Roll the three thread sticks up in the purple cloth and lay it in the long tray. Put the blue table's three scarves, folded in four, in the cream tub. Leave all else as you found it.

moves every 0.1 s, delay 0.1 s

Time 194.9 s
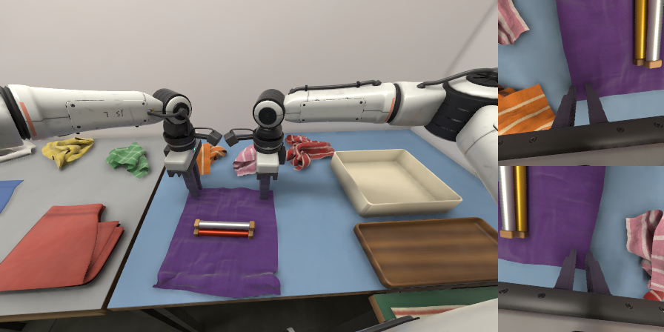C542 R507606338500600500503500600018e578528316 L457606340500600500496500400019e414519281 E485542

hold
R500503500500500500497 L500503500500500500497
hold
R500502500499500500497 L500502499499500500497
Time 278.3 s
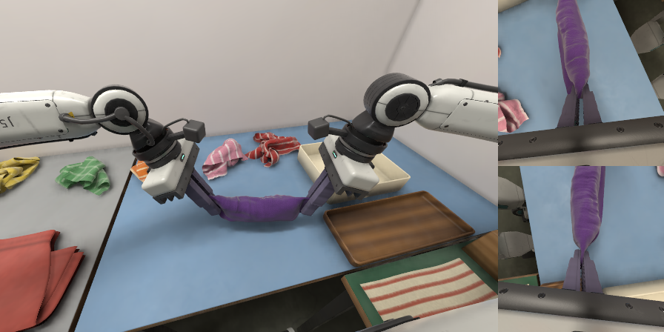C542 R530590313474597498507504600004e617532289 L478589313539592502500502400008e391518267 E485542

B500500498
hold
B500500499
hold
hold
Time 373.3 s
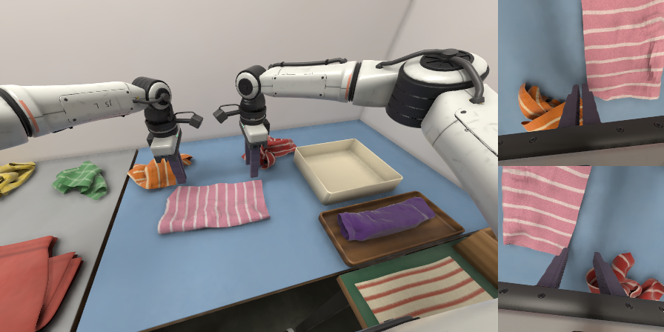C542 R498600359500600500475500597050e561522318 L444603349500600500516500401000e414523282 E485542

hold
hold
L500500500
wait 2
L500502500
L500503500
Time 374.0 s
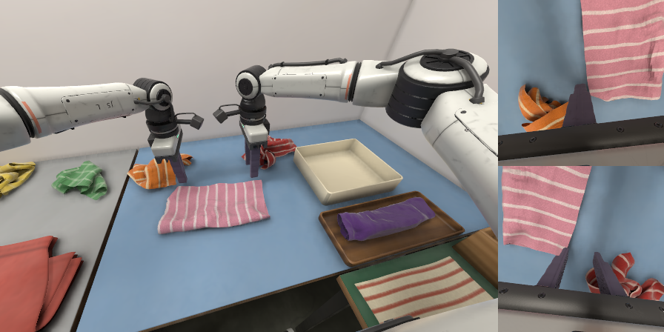C542 R498600359500600500475500597050e561522318 L444603349500600500516500401000e414523282 E485542

L501505500
L501507500500500499500
L501508500
L501508498
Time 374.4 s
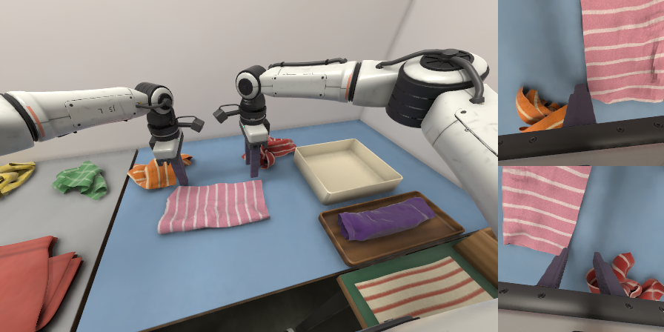C542 R498600359500600500475500597050e561522318 L444606349501600500516500401000e414525282 E485542

L503505495
L504502493
L504500492
L505500492
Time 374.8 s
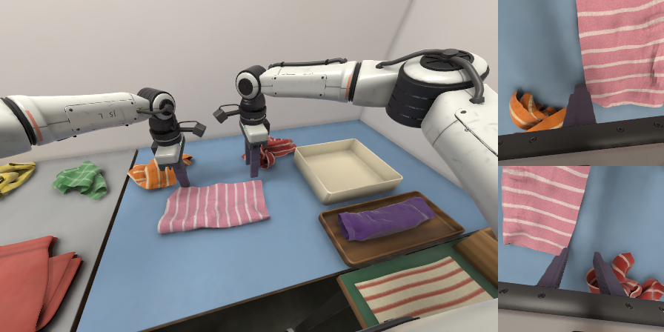C542 R498600359500600500475500597050e561522318 L446608347500600500516500401000e413524281 E485542

L506500492499500500500e500495499
L506500492e500495499
L505499493e498495498
L504500494
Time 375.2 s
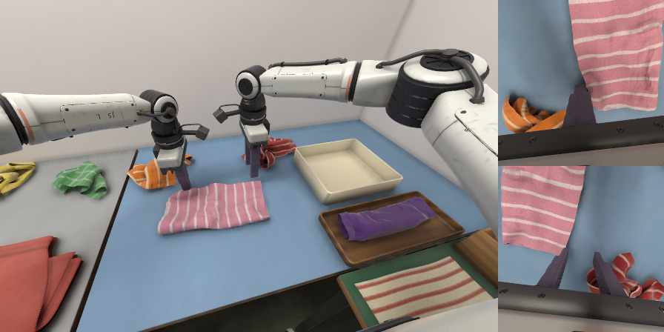C542 R498600359500600500475500597050e561522318 L448608344500600500516500401000e412522281 E485542

L503500495
L502500497
L501500499
hold
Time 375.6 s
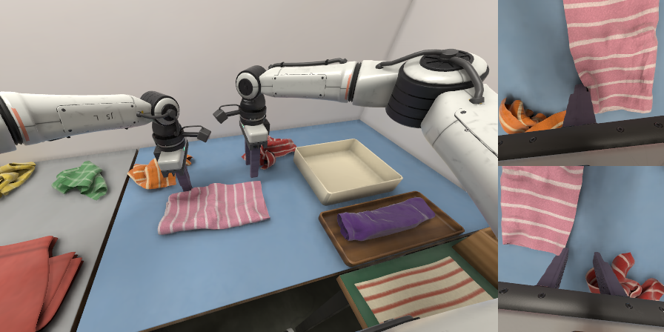C542 R498600359500600500475500597050e561522318 L450608342500600500516500401000e411521280 E485542

hold
L498499503
L496497506
L495492507501500500500
L496486505
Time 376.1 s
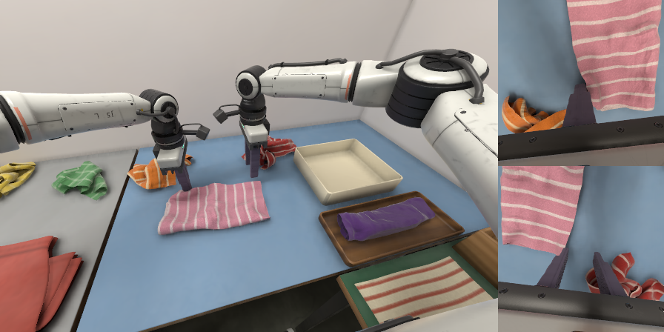C542 R498600359500600500475500597050e561522318 L448607343500600500516499401000e412522280 E485542

L497482499
L498483491
L500490482
L502497475
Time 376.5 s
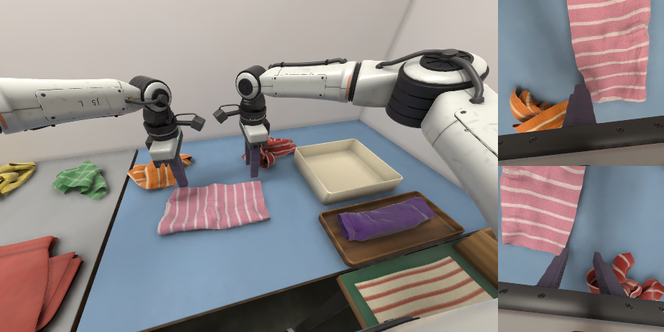C542 R498600359500600500475500597050e561522318 L447600341500600501516501401000e410518279 E485542

L502501471
L502501471
L503504474
L503508478e493495494
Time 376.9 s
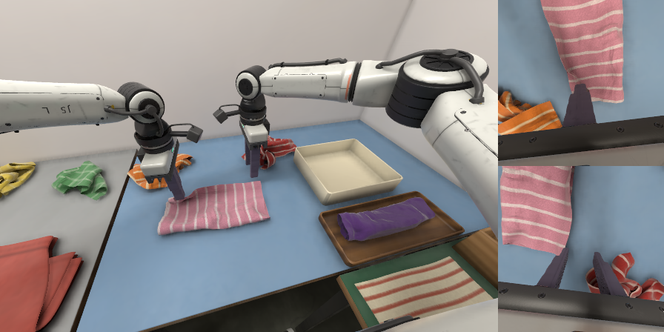C542 R498600359500600500475500597050e561523318 L449600328500600501516501401000e401513272 E485542

L502513486
L500517493
L500516497
L501511498
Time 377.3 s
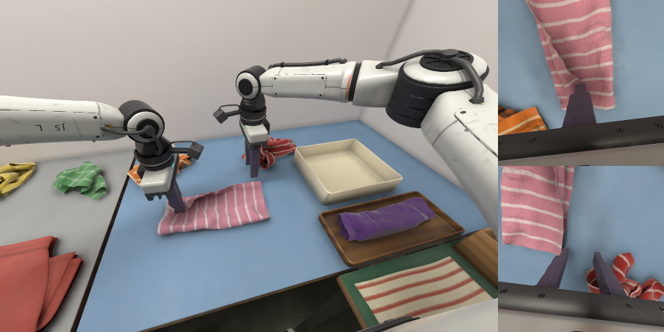C542 R498600359500600500475500597050e561523318 L449606324500600501516500401000e400513272 E485542

L501506499
hold
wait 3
L500500499
L500501498
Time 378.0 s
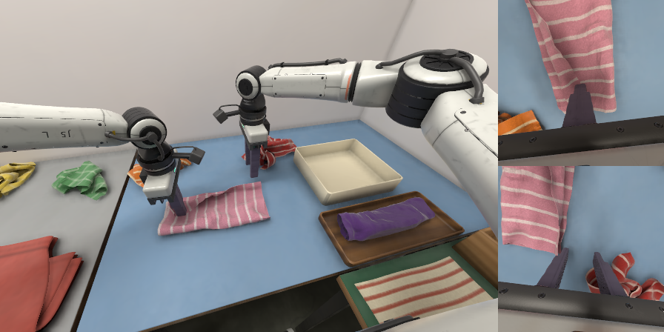C542 R498600359500600500475500597050e561523318 L449608323500600500516500401000e400515272 E485542

L500502497
L501502494
L502502492499500501500
L502502491
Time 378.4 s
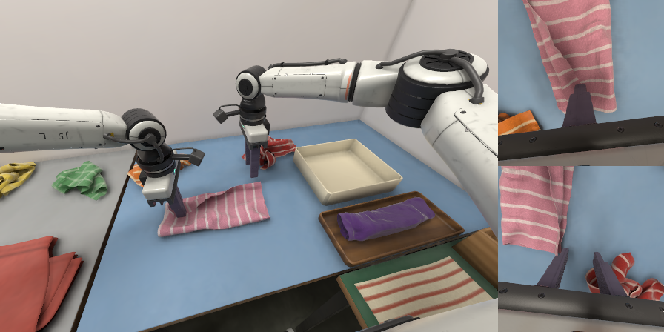C542 R498600359500600500475500597050e561523318 L450608322500600501516501401000e400514272 E485542

L502502491
L502501491
L501501493
L501502495
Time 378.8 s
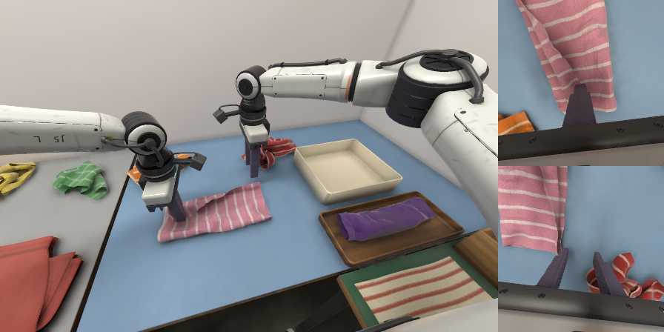C542 R498600359500600500475500597050e561523318 L450608318499600500516500401000e399513271 E485542

hold
hold
hold
hold
L500501500499498500500
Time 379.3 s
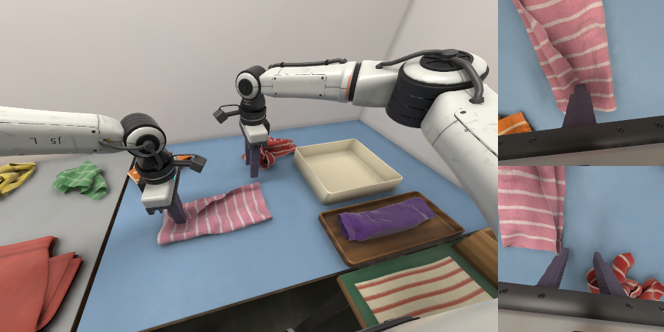C542 R498600359500600500475500597050e561523318 L450608317499600500516500401000e399513271 E485542

L499500501499497500500
L496499501500497499500
L492499501500496499500
R500500500 L486499499500497500500
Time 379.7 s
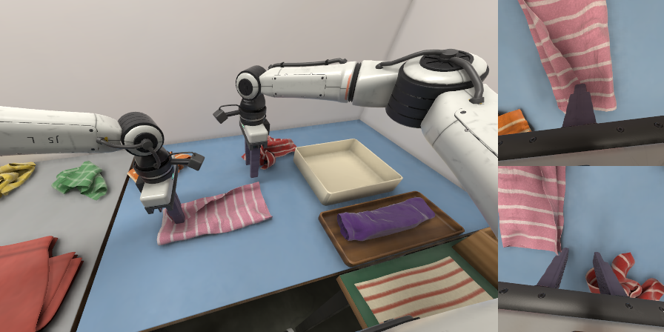C542 R498600359500600500475500597050e561522318 L449608318500600500521499402000e397514270 E485542

L480500496500498500500
L477500495500498500500
L478499495500498500500
L482495496
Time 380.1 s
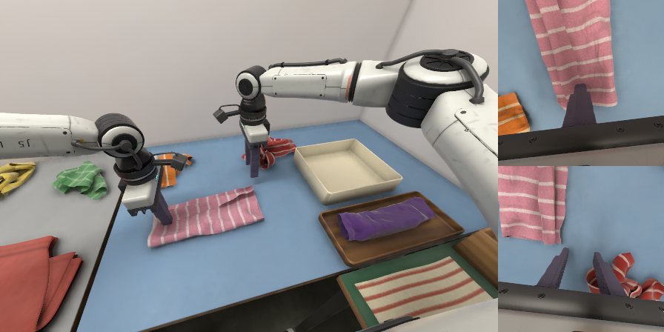C542 R498600359500600500475500597050e561523318 L439608316500600500524500403000e391514265 E485542

L487490496
L495485498
L503482500
L511487501
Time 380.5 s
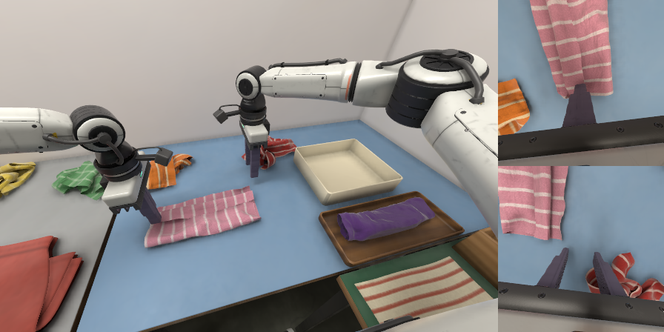C542 R498600359500600500475500597050e561523318 L437602315500600500525500403000e389511262 E485542

L515494501
L513497501
L509498501
L505499500
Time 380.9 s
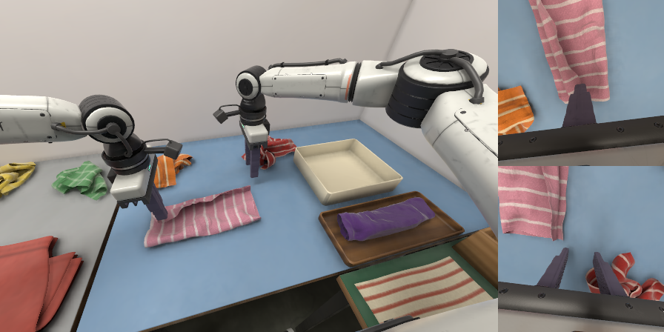C542 R498600359500600500475500597050e561523318 L442600315500600500525500403000e391510264 E485542

hold
hold
hold
hold
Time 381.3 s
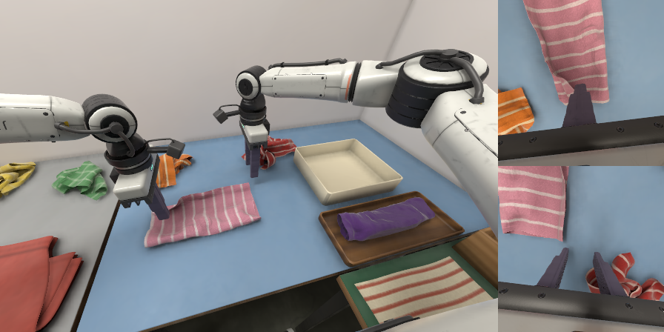C542 R498600359500600500475500597050e561523318 L443600315500600500525500403000e392510264 E485542

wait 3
L498498502500500500540
L496496503500500500540
L494495504500500500540e500496498
L492495506500500500540
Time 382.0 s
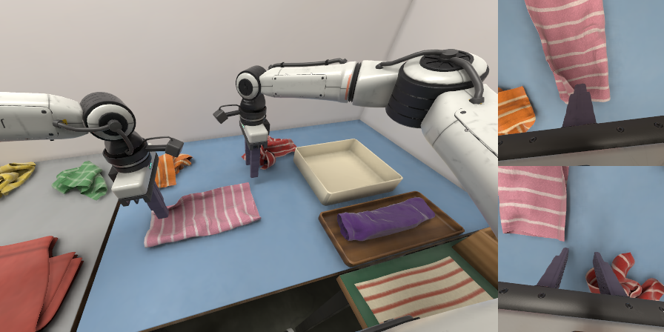C542 R498600359500600500475500597050e561523318 L442599316500600500525499403000e392510264 E485542

L490496507500499500540
L490497507500499500531
L492498506
L495499504
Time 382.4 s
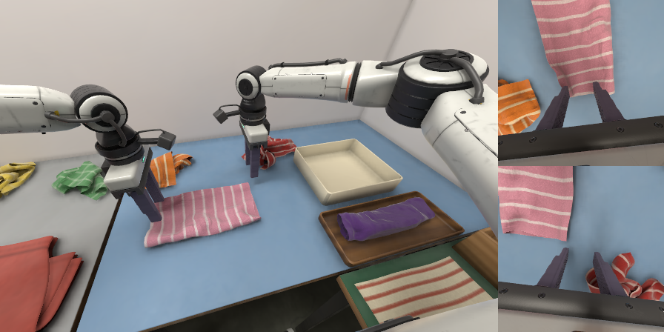C542 R498600359500600500475500597050e561523318 L437597319500600500525500403050e391510263 E485542

L498500502
hold
hold
hold
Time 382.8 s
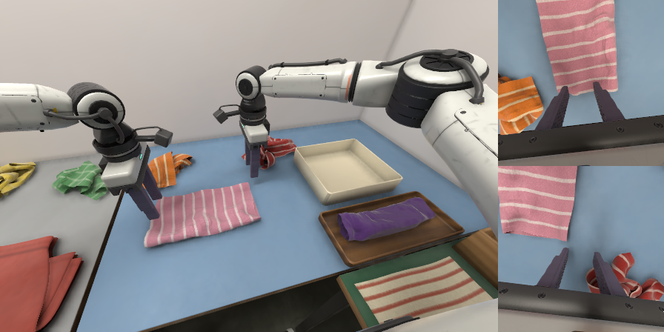C542 R498600359500600500475500597050e561523318 L436597320500600500525500403050e391510263 E485542

R499499498500503500496 L499499500500500500480
R497498496500505500500 L498498500
R495497494500508500500 L497497500
R493496492500510500500e497492498 L497497500
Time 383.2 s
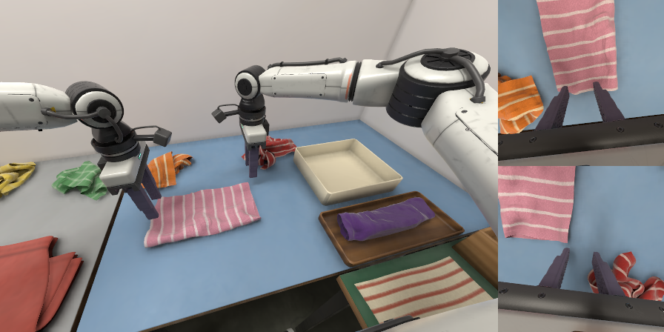C542 R497599357500600500483500599046e561522318 L436596320500600500525500403035e391510263 E485542

R492495490500513500500 L496496500501501500500
R491494489500514500500 L495495500
R491494488499515500500 L495495500
R491494488499515500500 L495495501
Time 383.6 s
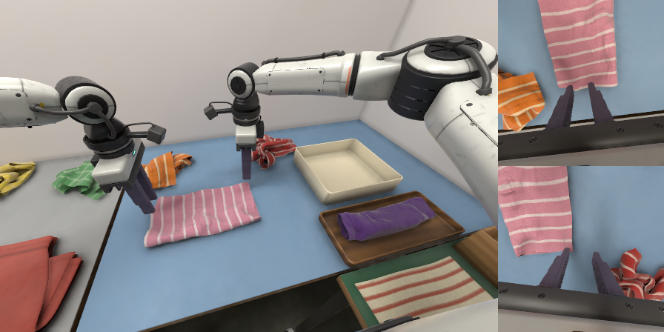C542 R493597352500600500504500600046e559518317 L434594320500600501525500403030e389509261 E485542

R491495489500515500500 L495494501500500501500
R490495489500515500500 L496494500
R490494488500514500500 L496495500
R491494489500514500500e495491497 L495495500
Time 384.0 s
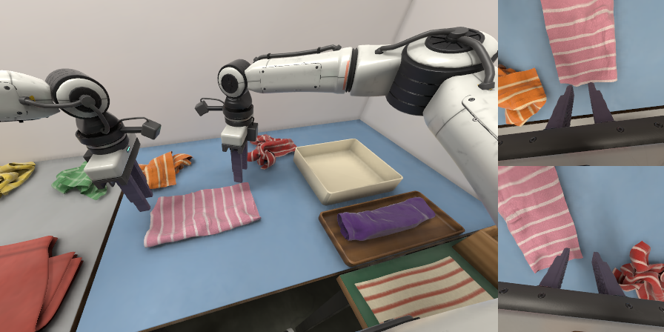C542 R490594348500600500524500597046e557517317 L432592320500600501525501403030e389508260 E485542

R490495489500515500500e494491497 L494495500
R490497488499515500500e494494498 L494495500500500499500
R489498487499515500500 L492496501
R489501487500515500500 L490496501500500498500
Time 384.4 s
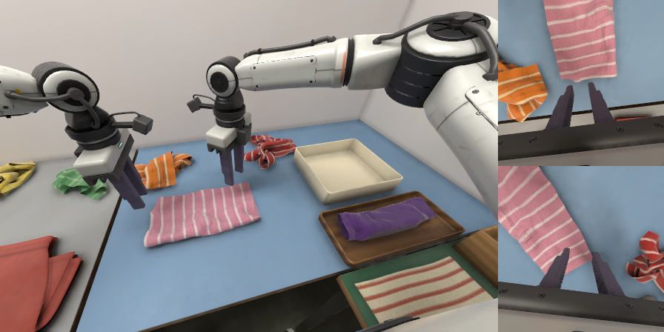C542 R485593342500600500546500589046e555513316 L429589320501600501525500403030e388508259 E485542

R488502487500514500500 L490495501501500498500
R488502487500515500500 L489495501501500498500
R488502487500515500500 L489496501501500498500
R488503487500515500500 L489496501500500497500
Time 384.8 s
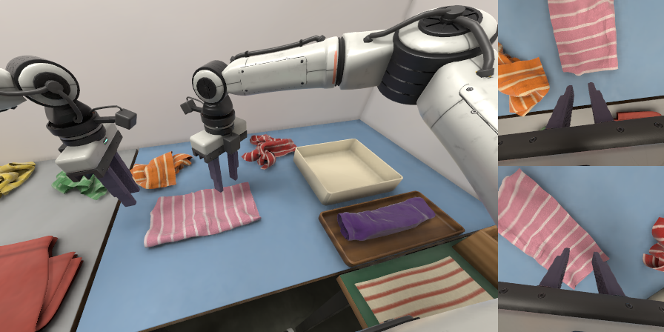C542 R479593336500600500567500574046e550512315 L424587320504600502525501403030e384509255 E485542

R488502487500515501500 L490496502500500497500
R489502486500514501500e491494497 L490496502501500498500
R489502486500514500500e489493496 L489495501501500498500
R488502487500515500500 L489495501501500498500
